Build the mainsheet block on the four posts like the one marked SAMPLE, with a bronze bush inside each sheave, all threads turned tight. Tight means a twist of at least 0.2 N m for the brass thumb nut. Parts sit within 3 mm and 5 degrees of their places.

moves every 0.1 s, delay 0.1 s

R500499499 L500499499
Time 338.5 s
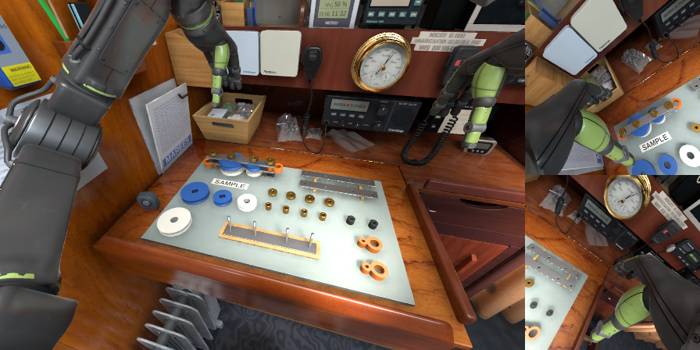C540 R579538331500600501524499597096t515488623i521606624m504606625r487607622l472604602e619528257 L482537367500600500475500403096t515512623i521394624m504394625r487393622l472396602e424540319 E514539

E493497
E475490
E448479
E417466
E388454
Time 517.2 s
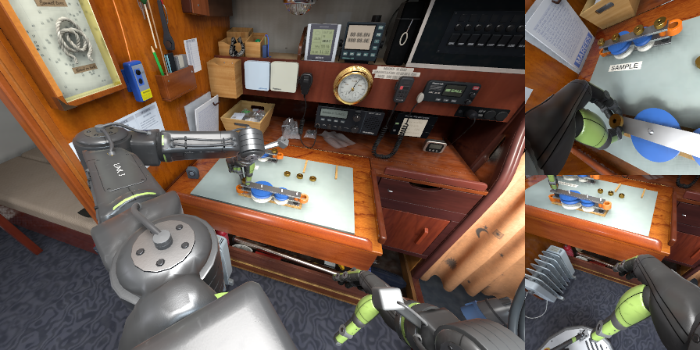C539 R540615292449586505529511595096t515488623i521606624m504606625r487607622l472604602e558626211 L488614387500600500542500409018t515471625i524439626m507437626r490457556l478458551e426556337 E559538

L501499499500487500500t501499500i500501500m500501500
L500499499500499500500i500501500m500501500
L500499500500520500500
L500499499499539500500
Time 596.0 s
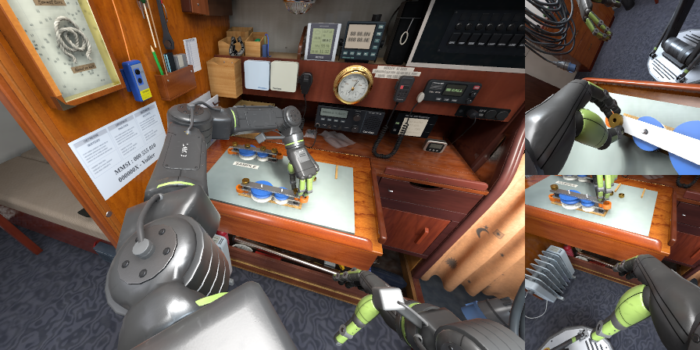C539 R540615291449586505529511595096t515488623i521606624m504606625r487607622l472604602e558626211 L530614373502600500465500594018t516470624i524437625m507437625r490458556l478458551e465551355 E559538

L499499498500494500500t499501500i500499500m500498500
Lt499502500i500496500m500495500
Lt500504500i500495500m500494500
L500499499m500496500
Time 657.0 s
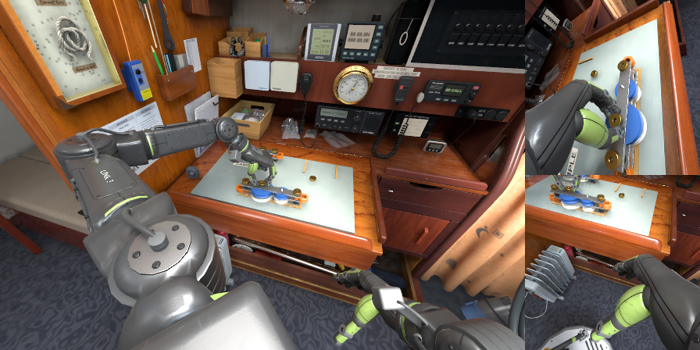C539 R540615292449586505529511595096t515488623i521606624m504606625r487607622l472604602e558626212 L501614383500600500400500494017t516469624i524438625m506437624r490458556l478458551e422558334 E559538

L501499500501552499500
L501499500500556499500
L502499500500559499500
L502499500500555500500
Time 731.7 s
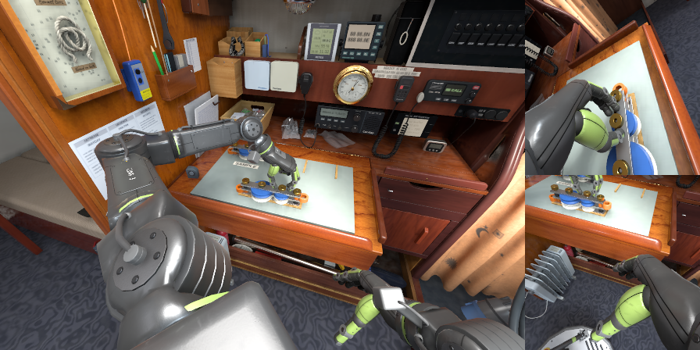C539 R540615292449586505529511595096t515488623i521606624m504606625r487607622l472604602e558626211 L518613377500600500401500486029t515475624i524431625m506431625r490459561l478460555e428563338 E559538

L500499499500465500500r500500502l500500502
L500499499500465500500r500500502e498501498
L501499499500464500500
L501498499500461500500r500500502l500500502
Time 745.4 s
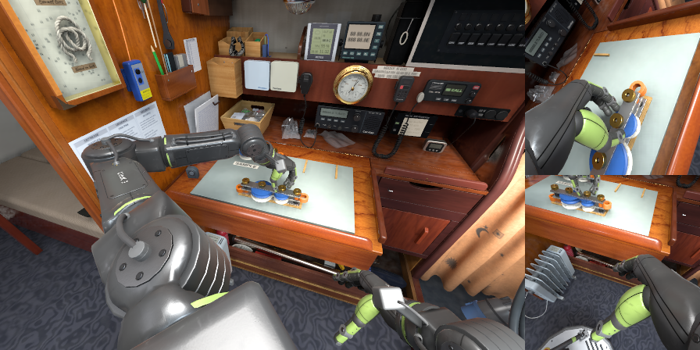C539 R540615292449586505529511595096t515488623i521606624m504606625r487607622l472604602e558626211 L517614377500600500426500433030t515476624i524431625m506431625r490461564l478461559e427562338 E559538

L501499500500457500500t500495500i500504500m501504500r500499502
L501500499500453500500
L501501499500451500500i500504500
L501501500500453500500t500496500i500504500m500504500
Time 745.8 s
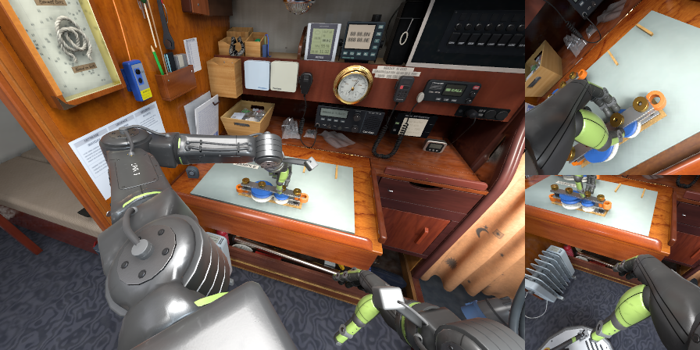C539 R540615292449586505529511595096t515488623i521606624m504606625r487607622l472604602e558626211 L518614377501600500482500402023t515472624i524434625m507434625r490460566l478461559e439557346 E559538

L501500500500461501500t500498499i499501500m500501500r500500499
L501499499500477501500t501491498i499503499m499503499r500500497l501500498
Lt502485495i499506498m499505497
Lt502484495i499507498m499507497r500500497l501500497
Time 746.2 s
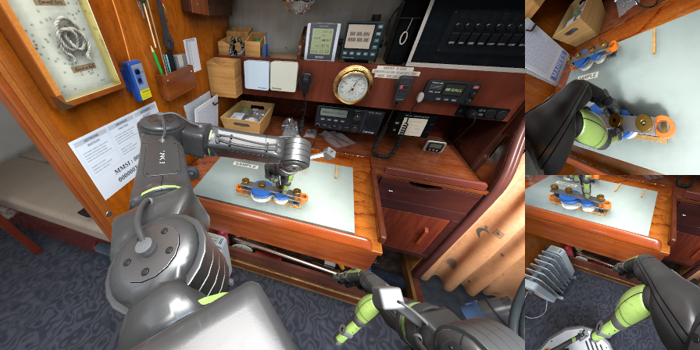C539 R540615292449586505529511595096t515488623i521606624m504606625r487607622l472604602e558626211 L518614377500600500528500404019t514470624i524436625m506435625r490460565l479461558e448555351 E559538

Li499507498m500507498r500500497
L499499500500504500500r500500497l500500498
L499499500500518500500r500500497l500500498
L499499499500533500500r500500497l500499498
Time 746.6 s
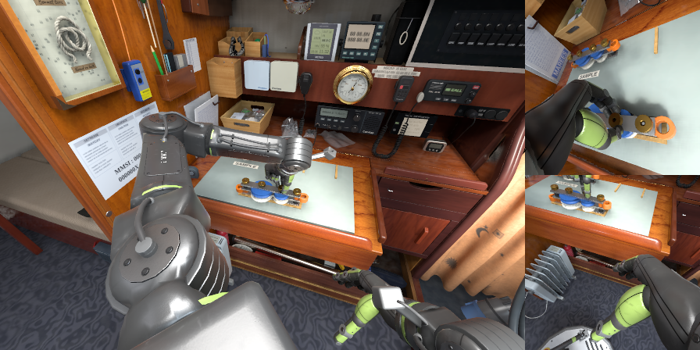C539 R540615292449586505529511595096t515488623i521606624m504606625r487607622l472604602e558626212 L518614377500600500522500403017t515469624i524437625m506437624r490460561l479460556e445556350 E559538

L499499499500544500500l500499498e459512477
L500499500500549500500r500499497l500499498
L500499500500549500500e467514476
L500499500500546499500t499485495l500499498
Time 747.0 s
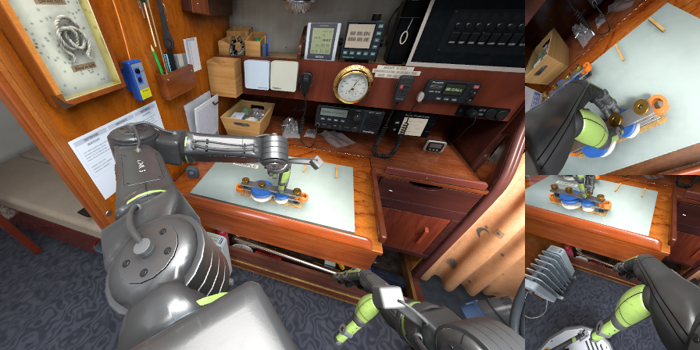C539 R540615292449586505529511595096t515488623i521606624m504606625r487607622l472604602e559625212 L518614377499600500459500409017t516469624i524437625m506437624r490460558l479459553e431560341 E559538

L500499499500541499500
L500499499501538499500r499499499
L501499500500536499500e497503497
L501498500500535499500
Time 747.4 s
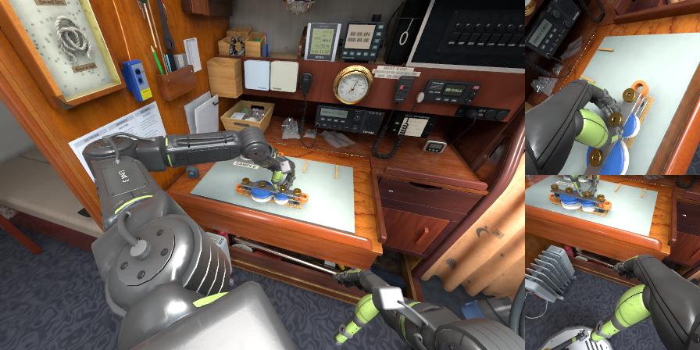C539 R540615292449586505529511595096t515488623i521606624m504606625r487607622l472604602e558626211 L517614377500600501415500447017t516468624i524436625m506437625r490459557l478458551e426562337 E559538

L501498500500536500500t499486496r500498499
L501499499501537500500
L501499499501540500500
L501499499500544500500
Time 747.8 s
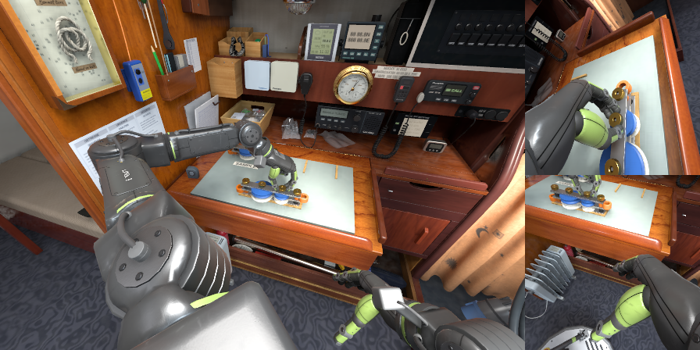C539 R540615292449586505529511595096t515488623i521606624m504606625r487607622l472604602e558626211 L518614377500600501400500498017t515469624i524437625m506437625r490457556l478458551e431561341 E559538

L502499499500548500500
L502499499500553500500
L501499499500557500500
L502499499500557500500e554485520
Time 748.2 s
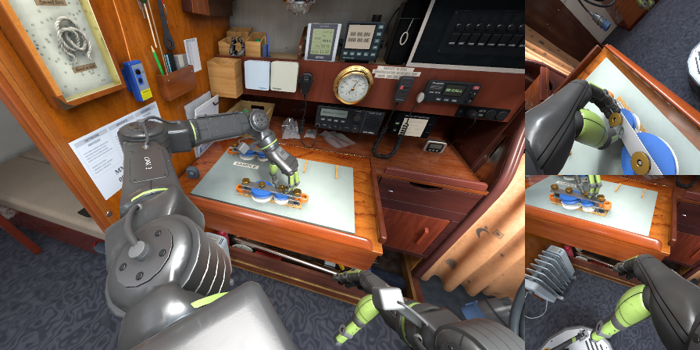C539 R540615292449586505529511595096t515488623i521606624m504606625r487607622l472604602e559626211 L518614377501600501424500565017t515469624i524437625m506437625r490457556l478458551e448555350 E559538

L502499498500551500500
L501498498500537500500t499490497i499505499m500504498
L501498498500505501500t499497500i500501500m500501500
L500497498501474501500t500501500i500499500m500498500
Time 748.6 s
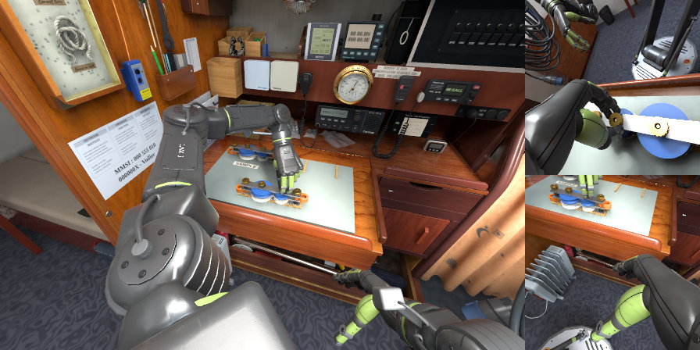C539 R540615291449586505529511595096t515488623i521606624m504606625r487607622l472604602e558626211 L518614377501600500476501597017t516469624i524436625m506437624r490457556l478458551e460552354 E559538

L499497498501453500500t500503500i500497500m500496500
L499497499500445500500t500504500i500496500m500495500
L499498498500444500500i500496500
L500498498500445500500i500498500r500501502l500501501e456518474
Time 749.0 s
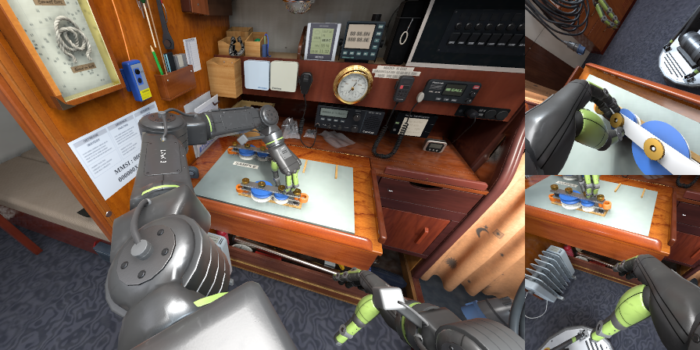C539 R540615291449586505529511595096t515488623i521606624m504606625r487607622l472604602e558626211 L518614377500600500420500560025t515473624i524433625m506433625r490457556l478458551e441557347 E559538

L500498498500450500500t500502500i500499500m500499500r500502504
L500499499500455499500i500499500m500499500r500503505l501502505
L500499499501459499500r500501506l501501503
L500499499500462500500t500501500e486506488
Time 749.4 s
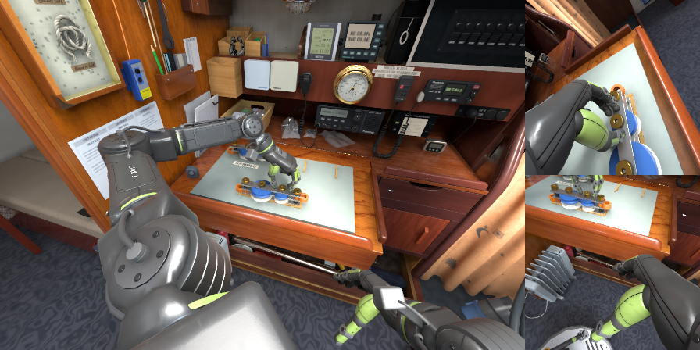C539 R540615292449586505529511595096t515488623i521606624m504606625r487607622l472604602e559626212 L518613377500600501400500493029t515475624i524431625m506431625r490460560l478460554e428561339 E559538

L500498498500464500500r500500504l500500502
L501499499500465500500r500500502
L500500499500465500500r500500502
L500499499500463500500l500500502
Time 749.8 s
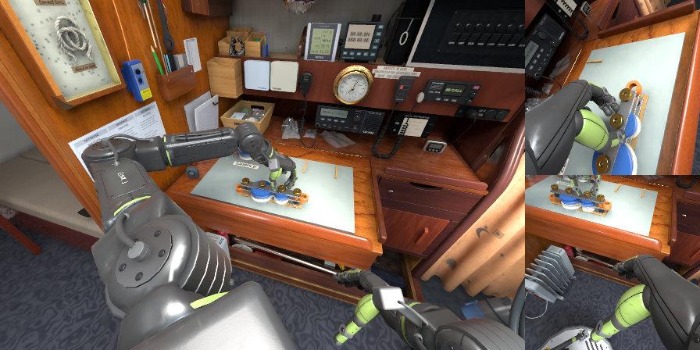C539 R540615292449586505529511595096t515488623i521606624m504606625r487607622l472604602e558626211 L518614377500600500417500444030t515476624i524431625m506431625r490459565l478461557e426562337 E559538

L501498499500460500500
L501499500500457500500t500495500i500504500m500504500l501500502
L501500500500453500500
L501501499500450500500t500495500i500504500m500504500
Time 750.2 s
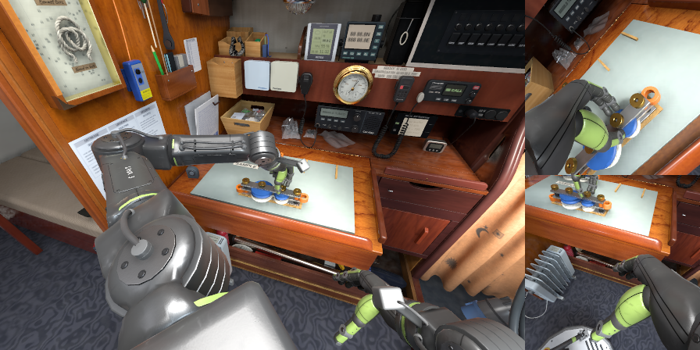C539 R540615292449586505529511595096t515488623i521606624m504606625r487607622l472604602e558626211 L518614377500600500464500407026t515474624i524432625m506433625r490459566l479461559e434559343 E559538

L501501499500453500500t500496500i500504500m500504500
L501500500500464501500t500496499i499502500m500501500
L500500499500495501500t501490497i499504499m500503499r500500498l500500498
L499499499500526500500t502484495i499506498m500506497r500500497
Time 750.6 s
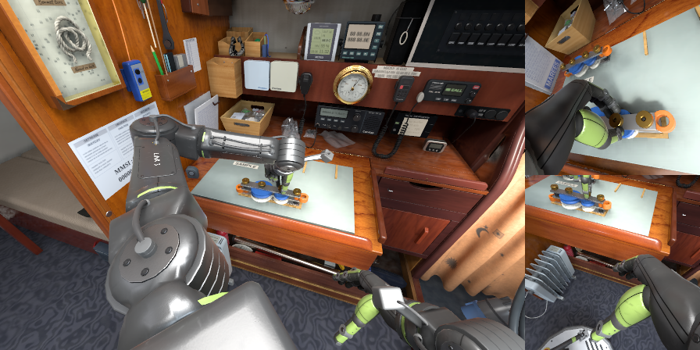C539 R540615292449586505529511595096t515488623i521606624m504606625r487607622l472604602e558626211 L518614377500600500520500402020t514471624i524436625m506436625r490459566l479461559e445556349 E559538

L498499499500543500500l500500497e460512477
L499499500500549500500t501484495i499507498m500507497r500500497
L500498500500549500500m500507498r500500497l501499498e467514476
L500498500500545500500l501499498
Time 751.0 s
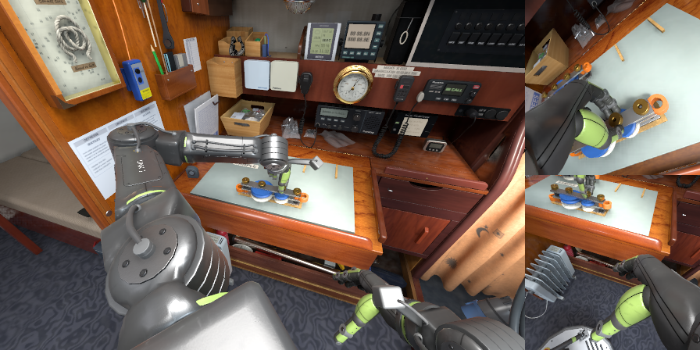C539 R540615292449586505529511595096t515488623i521606624m504606625r487607622l472604602e559626212 L518614377500600500459500409017t516469624i524436625m506437624r490459562l479460556e430560340 E559538

L501499500500541499500r500500497l500499498
L500498500500538499500
L501498500500536499500r500499497l500500498e497504497
L501499500501535499500
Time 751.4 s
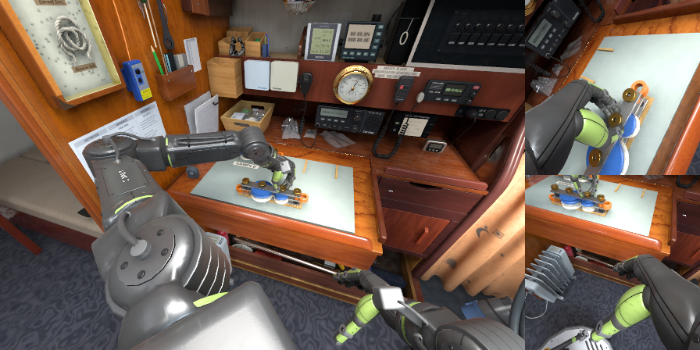C539 R540615292449586505529511595096t515488623i521606624m504606625r487607622l472604602e558626211 L517614377500600500415500447017t516469624i524436625m506437625r490459559l479459554e426562337 E559538

L501498499501536499500t499485496r500499498l500499498
L501498499500537500500
L501499499500540500500
L501499499500543500500r499499499
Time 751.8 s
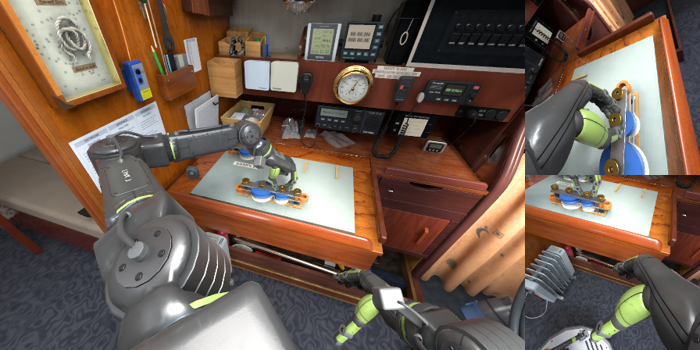C539 R540615292449586505529511595096t515488623i521606624m504606625r487607622l472604602e558626211 L518614377500600500400500498017t515469624i524437625m506437625r490458557l478458552e431561341 E559538

L501498499500549500500t500486495i499506498m499506497
L502499499500553500500t500487496m499506498r499499499
L502499499501556500500t500488496i499505498m500505498
L502498499501556500500t500487496e553485520
